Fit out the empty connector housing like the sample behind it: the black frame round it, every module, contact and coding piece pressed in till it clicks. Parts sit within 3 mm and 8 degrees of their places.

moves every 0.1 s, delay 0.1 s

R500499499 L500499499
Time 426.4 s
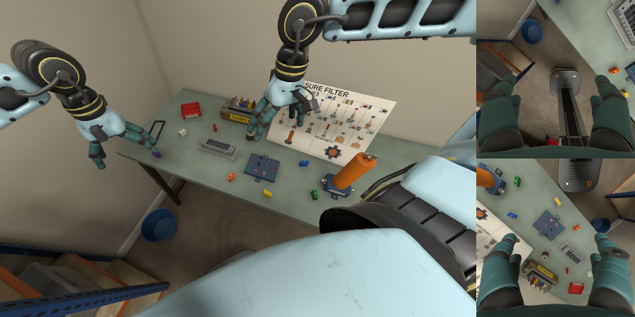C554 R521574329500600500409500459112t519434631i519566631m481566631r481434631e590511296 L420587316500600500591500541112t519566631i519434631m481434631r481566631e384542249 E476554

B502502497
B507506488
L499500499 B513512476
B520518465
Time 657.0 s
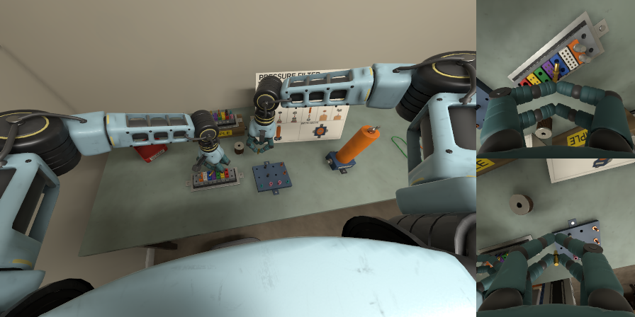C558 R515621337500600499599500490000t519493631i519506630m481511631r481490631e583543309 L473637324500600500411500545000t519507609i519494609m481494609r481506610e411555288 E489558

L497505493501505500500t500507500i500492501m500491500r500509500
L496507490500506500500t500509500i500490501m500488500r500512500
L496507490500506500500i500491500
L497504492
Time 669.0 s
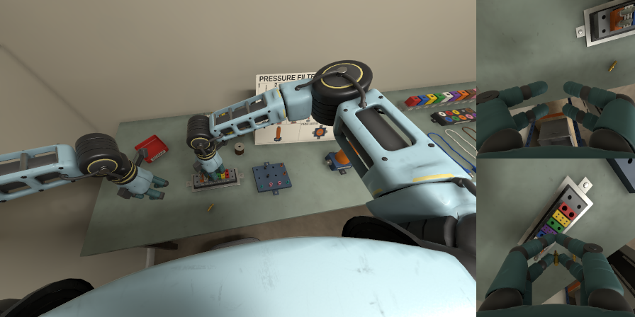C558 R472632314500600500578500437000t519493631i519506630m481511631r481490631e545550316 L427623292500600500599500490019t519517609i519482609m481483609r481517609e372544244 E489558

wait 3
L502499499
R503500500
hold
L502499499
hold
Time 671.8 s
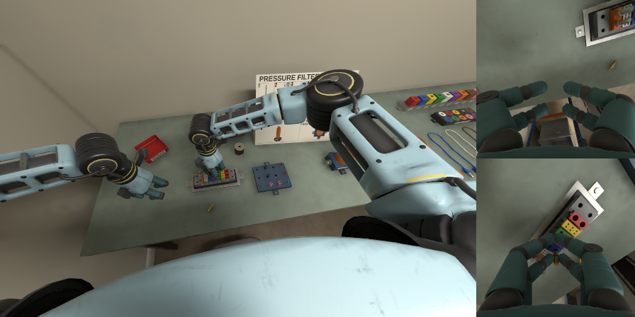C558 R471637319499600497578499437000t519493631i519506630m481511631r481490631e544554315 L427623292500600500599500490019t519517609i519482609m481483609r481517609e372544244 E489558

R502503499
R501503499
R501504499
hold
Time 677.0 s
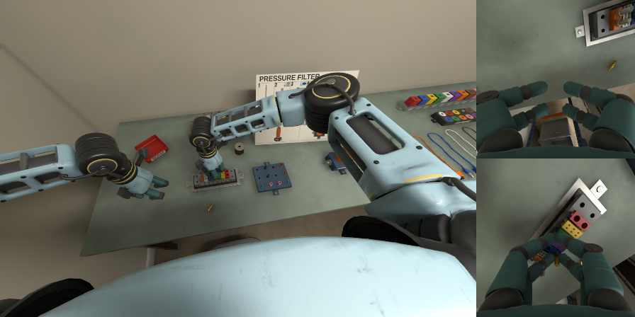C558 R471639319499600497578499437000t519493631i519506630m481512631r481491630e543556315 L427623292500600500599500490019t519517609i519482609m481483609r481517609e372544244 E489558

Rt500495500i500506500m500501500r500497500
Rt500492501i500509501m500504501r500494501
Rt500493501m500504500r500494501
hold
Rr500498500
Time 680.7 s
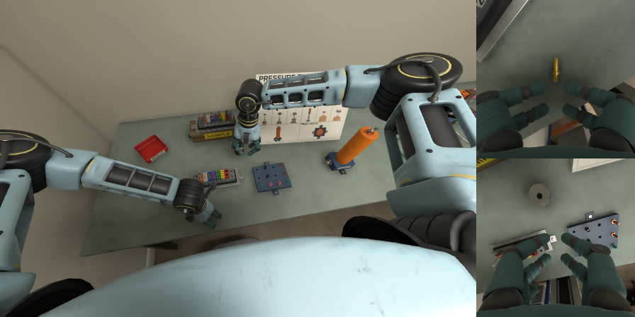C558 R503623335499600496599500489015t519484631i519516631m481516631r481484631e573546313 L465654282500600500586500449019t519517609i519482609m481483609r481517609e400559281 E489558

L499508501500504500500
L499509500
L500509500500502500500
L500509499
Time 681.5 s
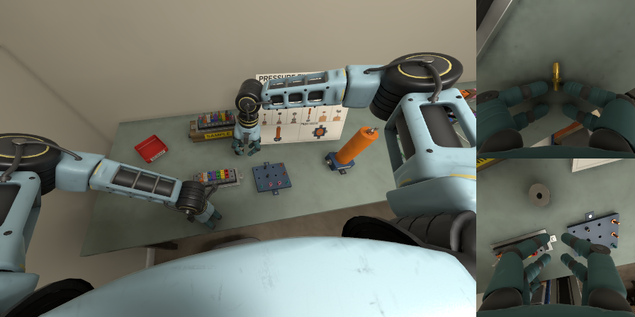C558 R503623335499600496599500489015t519484631i519516631m481516631r481484631e573546313 L465659283500600500584500445018t519517609i519482609m481483609r481517609e401562282 E489558

Lt500496500i500505500m500505500r500495500
Lt500496501i500504501r500496501
Lt500496501i500504501r500496501
Lt500496501i500504501m500504501r500496501
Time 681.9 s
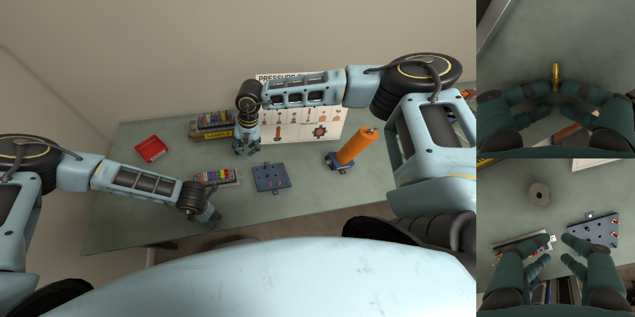C558 R503623335499600496599500489015t519484631i519516631m481516631r481484631e573546314 L465659283500600500584500445010t519513608i519487608m481487608r481513608e401562282 E489558

L499505499500500500500t500496501i500504501m500504501r500496501
Lt500496501m500504501r500496501
Lt500500502m500504502r500496502
Lt500502502i500498502m500504502r500497502
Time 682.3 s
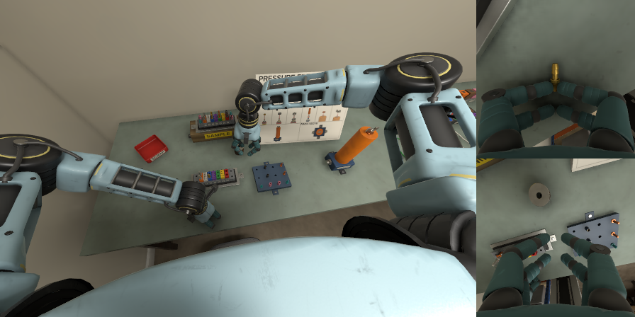C558 R503623335499600496599500489015t519484631i519516631m481516631r481484631e573546313 L465659283500600500583500445003t519509608i519489608m481492608r481509608e401563282 E489558

Lm500504501r500496501
Lt500499500i500501500m500500499r500499500
L499505499t500497499i500505498m500503498r500497498
Lt500495497i500508495m500506495r500494495
Lm500507495r500493495
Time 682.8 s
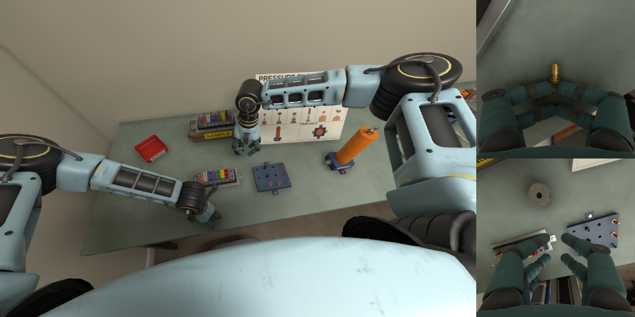C558 R503623335499600496599500489015t519484631i519516631m481516631r481484631e573546313 L465659283500600500584500445003t519509607i519490607m481494607r481506607e401563282 E489558

hold
L499503499
L499499499i500507497
L499495499
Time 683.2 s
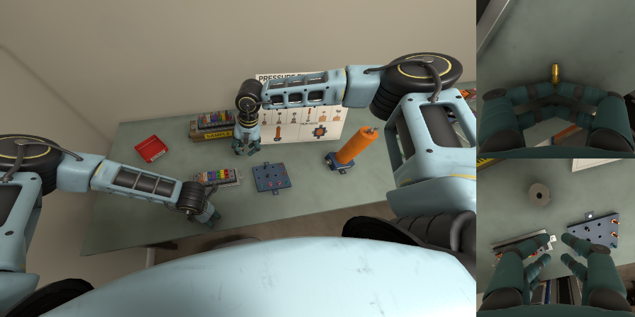C558 R503623335499600496599500489015t519484631i519516631m481516631r481484631e573546313 L465659283500600500584500445001t519508607i519491606m481495607r481506607e401563282 E489558

L499492499
L499489499
L500487499
L500487499
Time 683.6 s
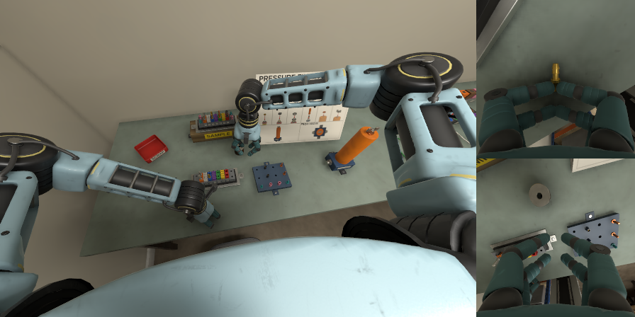C558 R503622334499600496599500489015t519484631i519516631m481516631r481484631e573546313 L465656282500600500584500445001t519508607i519491608m481494607r481506607e400561281 E489558

R500500499 L500486499
L500486499
hold
L500494499
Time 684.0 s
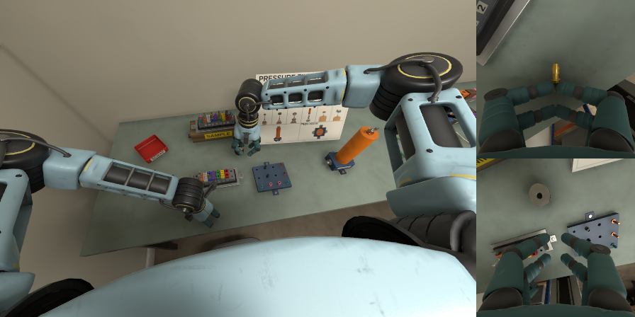C558 R503623335499600496599500489015t519484631i519516631m481516631r481484631e573546313 L465652282500600500584500445001t519508607i519491608m481494607r481506607e399559281 E489558

hold
hold
hold
hold
L501500499e492515492
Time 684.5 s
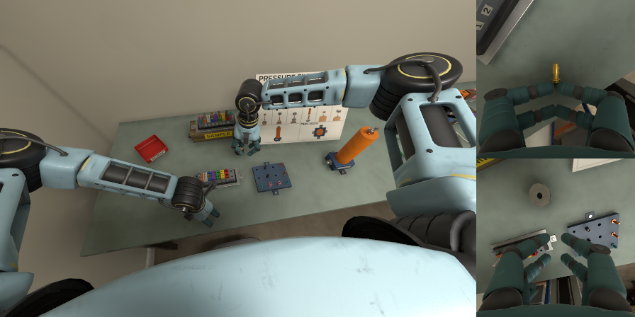C558 R503623335499600496599500489015t519484631i519516631m481516631r481484631e573546313 L465652282500600500584500445001t519508607i519491608m481494607r481506607e399558281 E489558

Le485534481
Le480549470
Le482555464
L498500499501500500500e486553462
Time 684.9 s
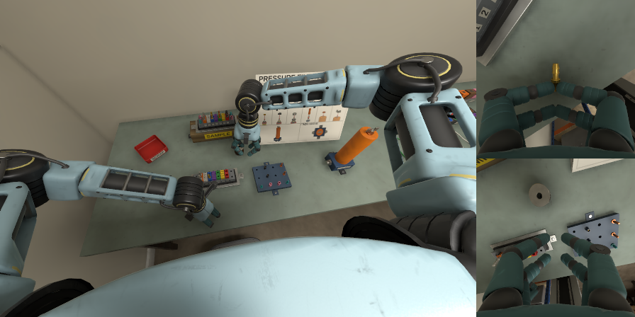C558 R503623334499600496599500489015t519484631i519516631m481516631r481484631e573546313 L465652282500600500583500445001t519508607i519491608m481494607r481506607e396567276 E489558

Le492551461
Le497549460
Le503548459
Le508546458
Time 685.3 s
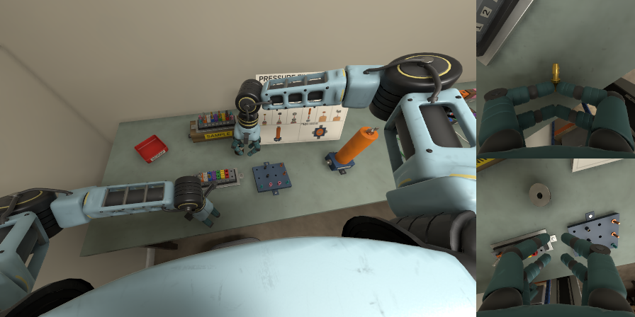C558 R503623335499600496599500489015t519484631i519516631m481516631r481484631e573546313 L465652282500600500583500445001t519508607i519491608m481494607r481506607e392587261 E489558

Le513544458
Le518542457
L500500499e523540457
Le528538456
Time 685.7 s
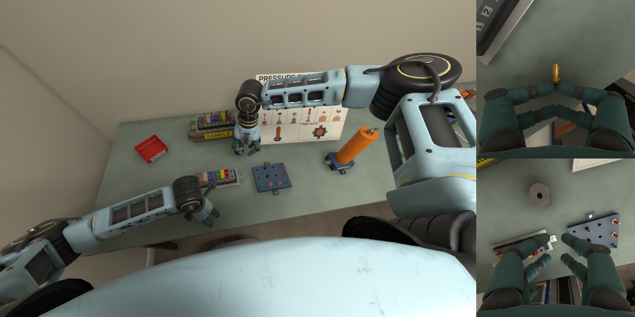C558 R503623335499600496599500489015t519484631i519516631m481516631r481484631e573546313 L465652283500600500583500445001t519508607i519491608m481494607r481506607e395598251 E489558

Le533536456
L501498499e534531460
L501489499501500500500e523518478
L503480502502500499500e508505499
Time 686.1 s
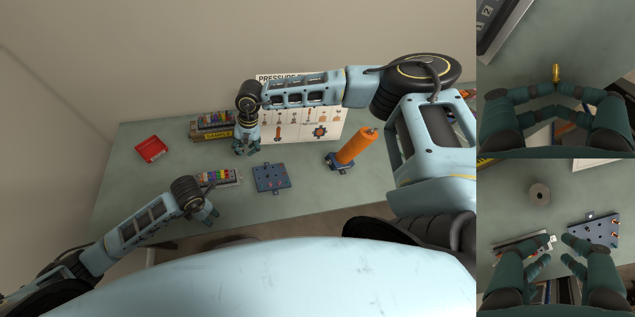C558 R503623335499600496599500489015t519484631i519516631m481516631r481484631e573546313 L465651283500600500583500445001t519508607i519491608m481494607r481506607e407611235 E489558

L510477511505502497500e498494519
L518480522507504496500e496490534
L525487531504506497500t500495498i500507495m500507496e504487547
L528493533502506498500e508485551
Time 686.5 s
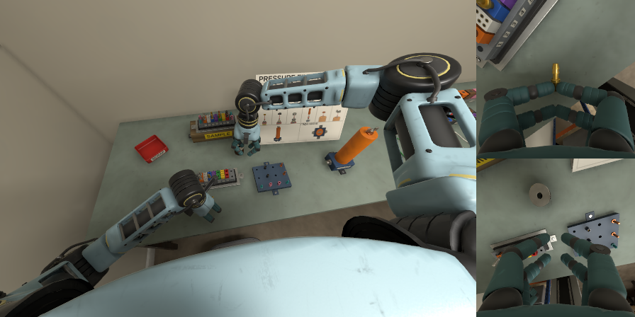C558 R503623335499600496599500489015t519484631i519516631m481516631r481484631e573546313 L468645287503600505582500443001t519508608i519491608m481494607r481506607e406610239 E489558

L523496528508505494500e494482536
L516496520516504488500e476480513
L508496511522503482500e464483487
L504495505525502479500
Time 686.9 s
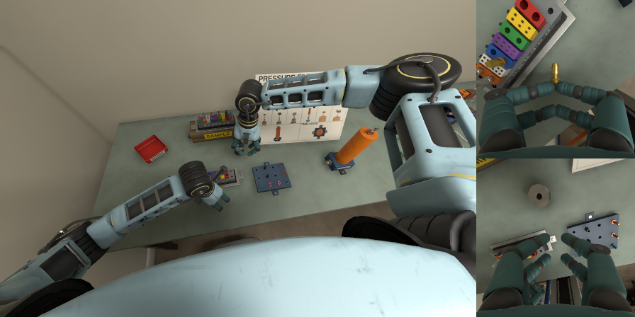C558 R502623334499600496599500489015t519484631i519516631m481516631r481484631e573546313 L475644296513598517579501438000t519508608i519491608m481495607r481506607e402603250 E489558

L502495501526502478500t500494496i500508494m500507495r500493495
L502495500525501479500
L502496499521501483500
L504496499516502487500e487497465
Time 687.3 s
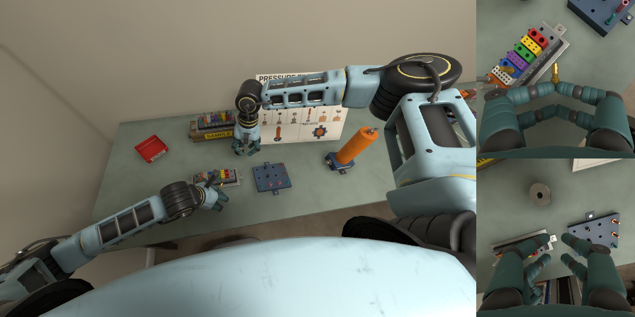C558 R503623335499600496599500489015t519484631i519516631m481516631r481484631e573546313 L477642298532586539578500437000t519507608i519491608m481495607r481506607e394600241 E489558

L513492500513504488500e516521449
L507494500510503491500e549538419
L497500499508500493500e561536410
L488506497507497496500e553521421
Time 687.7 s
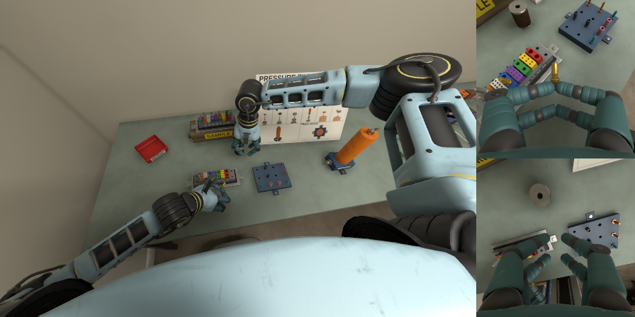C558 R503623335499600496599500489015t519484631i519516631m481516631r481484631e573546313 L480639299544575549575499434000t519507608i519491608m481495607r481506607e396605226 E489558

L489507497510497493500e536504438
L494504498516498488500e516492450
L497502499521499483500e503485458
L498501498525500480500e491482469
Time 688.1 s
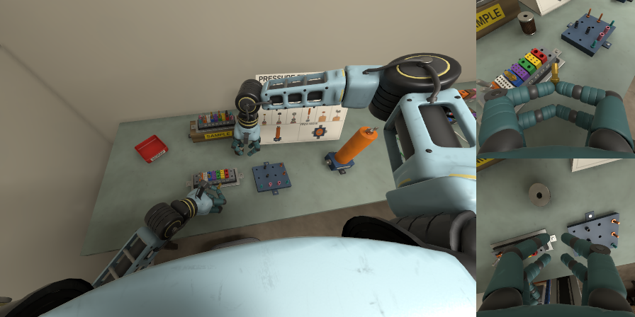C558 R502623335499600496599500489015t519484631i519516631m481516631r481484631e573546314 L478641299552561560576499435000t519507608i519491608m481495607r481506607e409608200 E489558

L498501497525500480500
L497500498523499482500
L496501499518499485500
L496501500514499489500
